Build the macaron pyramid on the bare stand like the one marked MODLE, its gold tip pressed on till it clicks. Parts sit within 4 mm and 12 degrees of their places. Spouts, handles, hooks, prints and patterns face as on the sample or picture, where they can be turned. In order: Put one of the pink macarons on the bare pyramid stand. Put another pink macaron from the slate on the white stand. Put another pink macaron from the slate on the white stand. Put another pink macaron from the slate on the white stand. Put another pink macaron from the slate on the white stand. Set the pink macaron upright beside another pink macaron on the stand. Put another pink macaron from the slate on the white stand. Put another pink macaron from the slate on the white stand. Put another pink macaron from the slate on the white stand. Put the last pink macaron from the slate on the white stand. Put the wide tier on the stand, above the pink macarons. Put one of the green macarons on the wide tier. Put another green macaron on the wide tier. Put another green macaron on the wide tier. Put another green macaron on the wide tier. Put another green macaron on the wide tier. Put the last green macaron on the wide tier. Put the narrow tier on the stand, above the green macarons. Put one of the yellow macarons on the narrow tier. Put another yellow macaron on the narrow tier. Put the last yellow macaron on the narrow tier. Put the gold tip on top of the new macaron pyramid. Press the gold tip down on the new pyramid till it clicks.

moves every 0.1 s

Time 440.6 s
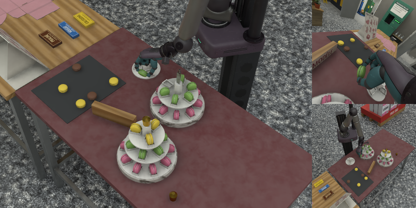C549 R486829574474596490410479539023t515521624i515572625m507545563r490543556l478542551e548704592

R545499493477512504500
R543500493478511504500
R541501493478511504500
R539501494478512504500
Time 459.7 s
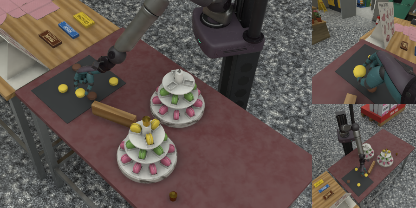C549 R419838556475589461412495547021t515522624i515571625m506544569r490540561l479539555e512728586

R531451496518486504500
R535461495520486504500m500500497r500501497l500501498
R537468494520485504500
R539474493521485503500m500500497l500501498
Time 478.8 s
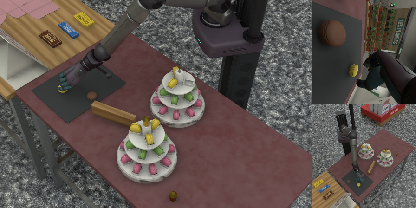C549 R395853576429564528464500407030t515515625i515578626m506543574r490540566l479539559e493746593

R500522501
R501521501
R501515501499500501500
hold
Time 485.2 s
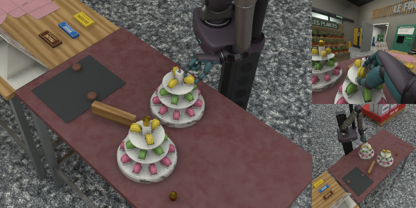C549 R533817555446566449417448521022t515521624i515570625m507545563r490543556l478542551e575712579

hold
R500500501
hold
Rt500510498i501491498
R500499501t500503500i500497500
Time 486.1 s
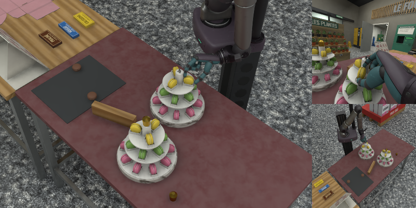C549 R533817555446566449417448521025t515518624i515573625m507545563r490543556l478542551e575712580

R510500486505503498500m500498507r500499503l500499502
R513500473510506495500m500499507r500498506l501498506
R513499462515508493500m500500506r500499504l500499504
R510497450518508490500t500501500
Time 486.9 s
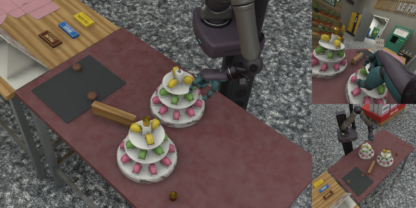C549 R539817529455587480411457517029t515516624i515578625m507543574r490541564l478539558e567711580

R492498426516497480500r500500502e476517482
R490500425513494480500
R487501424511491480500
R485502425508489480500
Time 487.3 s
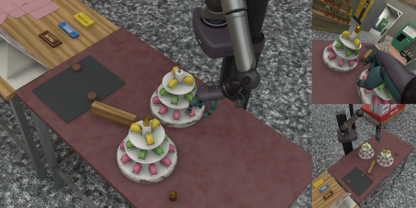C549 R538818506475597494403475507029t515516624i515578625m507543574r490541566l479539560e559717573

R483504426506487481500
R481506427503484482500
R479508428501482484500
R477511430498480486500e475543477
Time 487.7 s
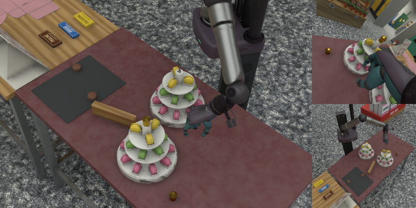C549 R534819482495600499400495491029t515516624i515578625m507543574r490541566l479539560e549728565

R476514431496478488500e477547477
R474518435493476491500e479548478
R472523438491476494500
R471532445490476497500
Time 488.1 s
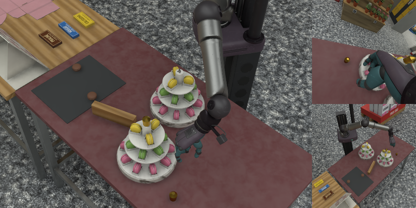C549 R527825460508600495406506467029t515516624i515578625m507543574r490541566l479539560e542743558

R470540452489477500500
R474549465490481502500
R478554477492487503500
R487552488495492502500
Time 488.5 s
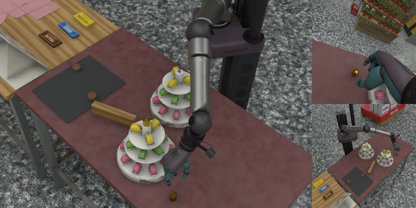C549 R518839446510599488415502447029t515516624i515578625m507543574r490541566l479539560e537760554

R493544495
R498529499
hold
R501505502
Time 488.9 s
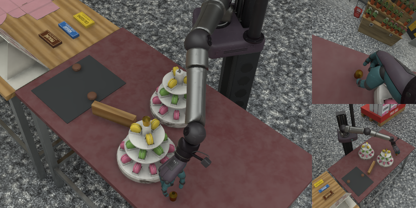C549 R516850444510599486417500444029t515516624i515578625m507543574r490541566l479539560e536768553

hold
hold
hold
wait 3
R502498502
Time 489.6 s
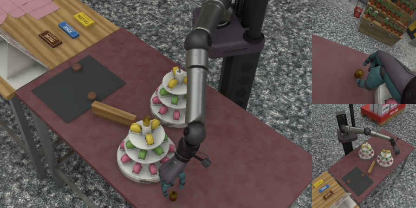C549 R516851444510598486417500444029t515516624i515578625m507543574r490541566l479539560e536769553

hold
R501498502
hold
hold
R500507502
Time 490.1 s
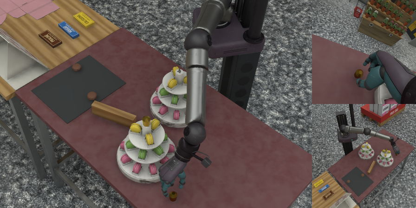C549 R516850444510598486417500444029t515516624i515578625m507543574r490541566l479539560e536768553

R500516501
R500522501
R500521501
R500514502
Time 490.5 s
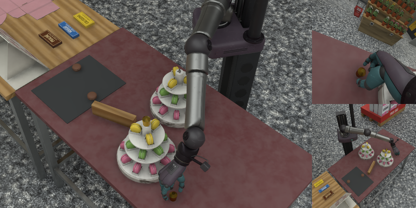C549 R516857444510599486417501444029t515516624i515578625m507543574r490541566l479539560e537773552

R501507502
hold
hold
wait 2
Rt500505500i500495500
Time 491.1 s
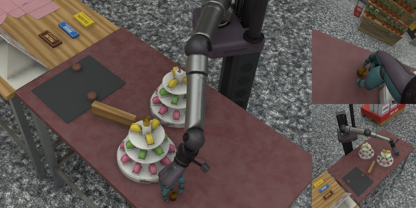C549 R516858444510598486417500444029t515516624i515578625m507543574r490541566l479539560e537775552

hold
Rt500505500i500495500
Rt500504500i500495500
Rt500504500i500495500
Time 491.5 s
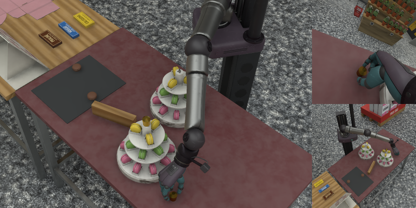C549 R516858444510598486417500444021t515522624i515572625m507543574r490541566l479539560e537775552

Rt500504500i500495500
Rt500504500i500495500
Rt500505500i500495500
Rt500503499
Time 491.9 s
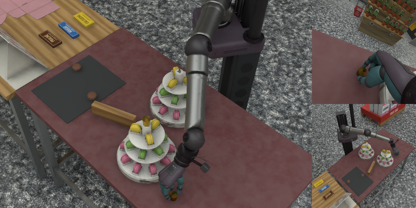C549 R516858444510598486417500444015t515525625i515567626m507543574r490541566l479539560e537775552

Rt501510497i502489497m500500498r500500498l500500498
Rt502518495i503482494m500500497r500500497
Rt502520494i503481493m500500497l501500497
R501492501t502521494i503481494m500500497r500500497
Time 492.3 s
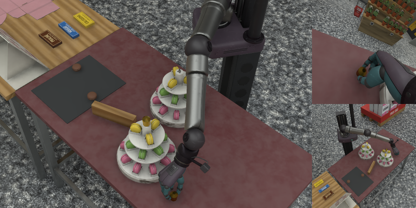C549 R516858444510599486417500444013t515526624i515565625m507543571r490541563l479539557e537775552

R501481502m500500497r500500497l501501498
R501465502m500500497l500500498
R500450504m500500497r500500497l500500498e498463505
R501439506499501500500
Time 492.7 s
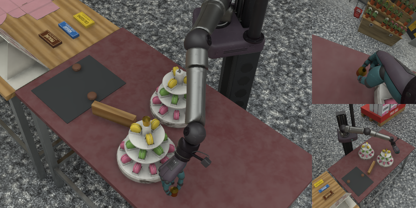C549 R516848444510598486417500444013t515527624i516566625m507543567r490541560l479540554e536768553

R501432511500503500500m500500497r500501497l500501498
R502431518500506500500
R503431526500508500500
R504436536500510500500m500501498r500501498l500501498
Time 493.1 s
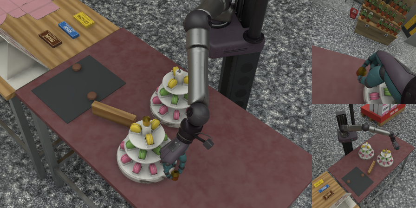C549 R516826449509598484414500450013t515527624i516566625m507543565r490541557l478541553e535750558

R504442546500512500500
R504450554501513500500e507437535
R505458561501513500500
R506465566501513500500
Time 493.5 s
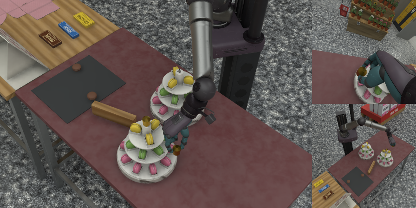C549 R517811466507598483407500462013t515527624i516566625m507544563r490542556l478542551e536729569

R505471570501513500500
R505477572501513500500
R506481573501512500500
R506485573500512500500e517461545
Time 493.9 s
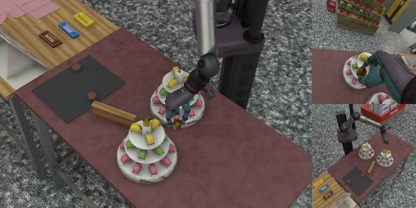C549 R518803488504598483403500475013t515527624i516566625m507544563r490542556l478542551e539712583

R507487574500511500500e519464546
R507490574501510500500e520467546
R506492575501510500500t504520494m500501499r499501500
R506494575501509500500
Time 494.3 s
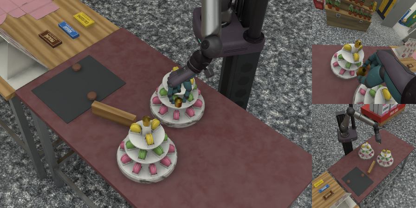C549 R519800511502598482401499486014t516527624i516566625m507545563r490543556l478542551e545701599

R506496575501507500500
R506497575501506500500
R506499575
R506500573
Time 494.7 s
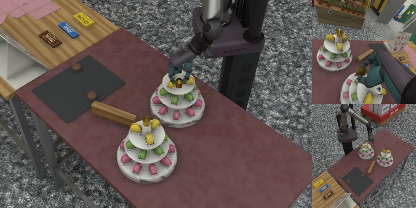C549 R520799532501598482400499492014t517527624i516566625m507545562r490543556l478542551e551694616

R506501569
R505501561
R504501549
R503501534
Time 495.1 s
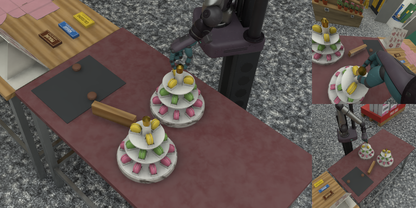C549 R521799554501598482400499493014t517527624i516566625m507545562r490543556l478542551e560691631

R502501519
Rt501520494
R500500504
hold
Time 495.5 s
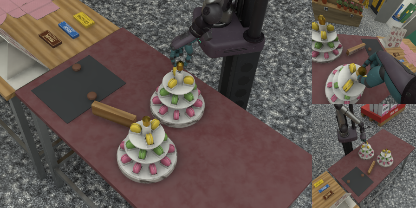C549 R521800557501599483400499493014t516527624i516566625m507545562r490543556l478542551e562691635

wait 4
R499500501
hold
hold
hold
R500499501
hold
hold
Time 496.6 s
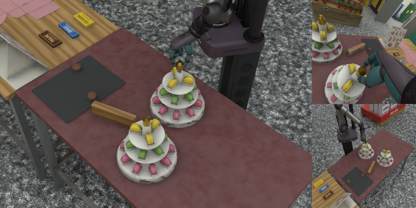C549 R521800557501599483400500493014t516527624i516566625m507545562r490543556l478542551e562691635

R500500501500501499500
R500502502500501498500
R500504502
R500505502
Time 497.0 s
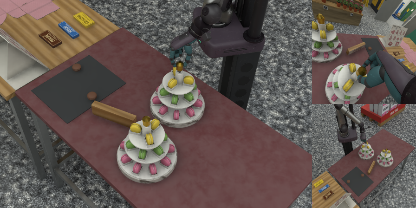C549 R521801557502599483400501494014t516527624i516566625m507545562r490543556l478542551e562691634

R500506502
R500506502
R500506502
R500505502
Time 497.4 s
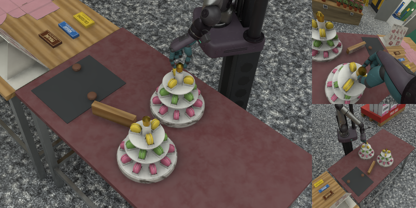C549 R521803557502599483400501494014t516527624i516566625m507545562r490543556l478542551e561691633

R500505501
R500505501
R500504501
hold
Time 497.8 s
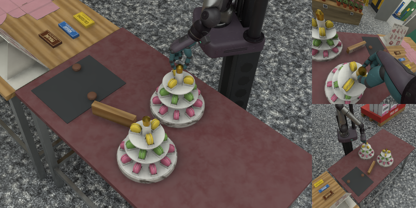C549 R521804557502599483400501494014t516527624i516566625m507545562r490543556l478542551e560691631

R500501501
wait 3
R500500501t501510498i501490498
R500499501t500499500i500499500
Rt500498500i500502500
R500498501t500496500i500504500
Rt500490500i500511500m500499503r500499502l500499501
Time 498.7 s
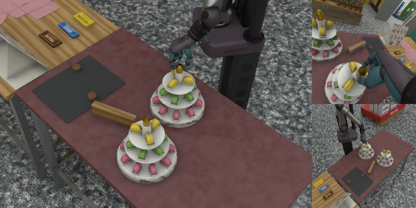C549 R521804557502599483400501494019t516523624i516569626m507545562r490543556l478542551e560691631

R500496501m500499506r500500504l501497503
R500490501500500501500t499494500r500499503l501498505
R500483501501500503500i499501500m499500506r500498506l501499503
R502478501502500508500m499500506l500500502
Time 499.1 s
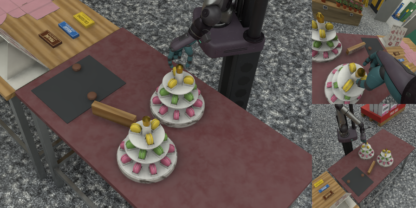C549 R521801557501599484400499494031t515515624i515578626m506544570r490541562l479539555e561691633

R504476501504500514500r500499505l500501503
R505480501505501519500r500500502l500500504
R505485501504501522500m500500501r500500502
R505490500503501520500t500501500
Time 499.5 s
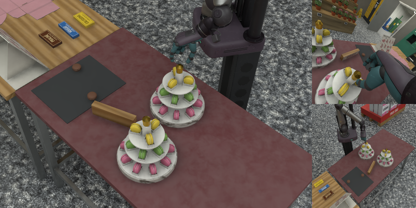C549 R521795557481597488402480494031t515515624i515577626m506544573r490540566l478539559e561691634

R504494500502501517500
R503497500502501511500m500500501
R502499501501500506500
hold
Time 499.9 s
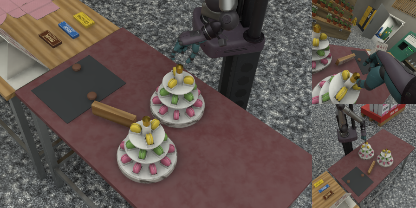C549 R522794557469594489405468494030t515516624i515577626m506544574r490540566l478539559e559691629

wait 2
R500499501
Ri500501500
Rt516506501i501506500m500499504r500500501
Rt542528493i501529496m499509530r500500517l501499506
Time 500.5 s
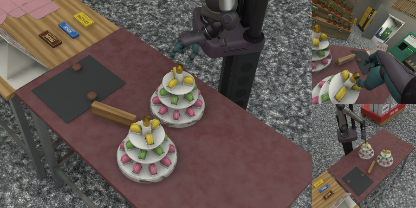C549 R522794557469594489405468494029t519517625i515579626m506543575r490540566l478539559e559691629

Rt552550477i506549485m497552551r497527548l497508530
Rt535564461i509551476m498596530r493579546l488543544
Rt503561456i509531481m500593497r493597514l478575523
Rt486540470i506514488r496574483l484573494
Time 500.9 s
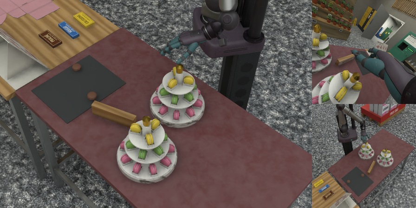C549 R522793557469594489405468494035t572584588i524636605m504631619r483611619l465580606e559691629

Rt490516488i503506493m501518487r500523488l494535487
Rt496501501i498493506m500501500r500503497l500509493
Rt497486511i491463524m499461518r501480511l501496503
Rt487472513i491430527m500413505r504431509l506462513
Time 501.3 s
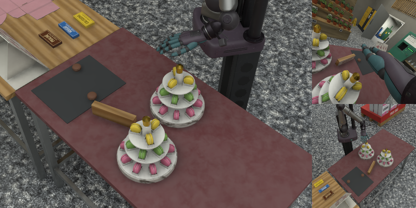C549 R522793557469594489405468494021t560597580i522628612m504637615r483632608l459616592e559691629

Rt475460507i494426515m502407468r507409475l515428494
Rt467458494i500446500m502442450r506431451l516433466
Rr503474459l505463460
Rt487485496i501491498l504492476
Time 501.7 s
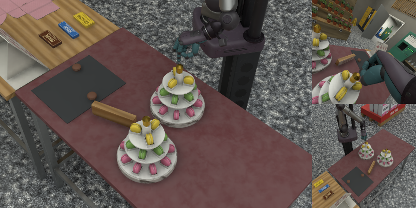C549 R522793557469594489405468494000t527550583i517552625m506545578r490540573l475538569e559691629

Rt496496499i500497499m500499496r500499494l504500494
R500500501t498497499i500498499r500500495l502501496
R500502501
R500505501
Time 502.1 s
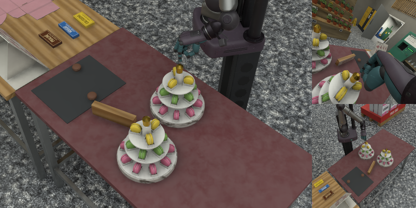C549 R522794557469594489405468494000t522544581i517548624m506544574r490540567l478539561e559691628

R500507502l500500499
R500507502
R500507501
R500507501
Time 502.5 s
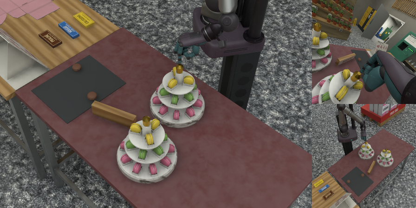C549 R522796557469594489405468494000t521544581i517548624m506544574r490540567l478539560e558691626

R500507501
R500507501
R500507501
R500507501
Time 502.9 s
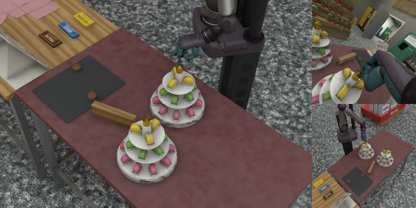C549 R522798557468594489406468494000t521544581i517548624m506544574r490540567l478539560e557692624

R501507501i499505502
R500508501i500499500
R500510501i499503501
R499511502i500499500
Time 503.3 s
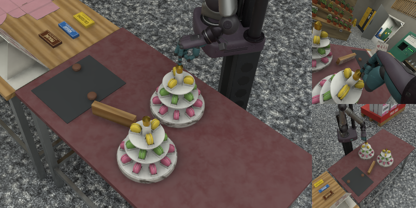C549 R522798557468594489406467494000t521544581i517550625m506544574r490540567l478539560e556692623

R499513502i500499500
R499514502i500497499
R498515502i501495498
R498516502i501494498
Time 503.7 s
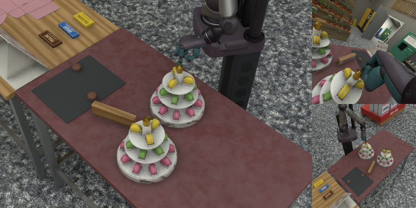C549 R522799557467594488406466494000t521544581i517549625m506544574r490540567l478539560e556692622

R498518501i500498499
R499519501
R499500500500500499500
R499500500501500498500
